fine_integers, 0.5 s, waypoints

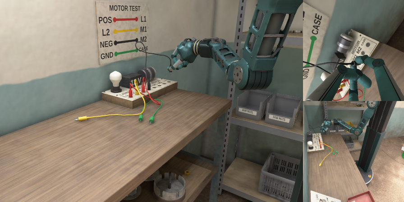R 427 -413 125, 68 -31 -66, -60 29 -75, 22, tips 0 29 105, 12 7 150, -12 7 150. Base. Camera 206 673 359, 26 -90 -34, -96 -28 1
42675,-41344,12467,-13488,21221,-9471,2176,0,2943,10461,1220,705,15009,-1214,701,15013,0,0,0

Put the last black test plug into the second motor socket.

45564,-43479,10608,-13414,21066,-9697,733,0,2949,10454,-609,-355,13804,633,-369,13805,-3,0,-3
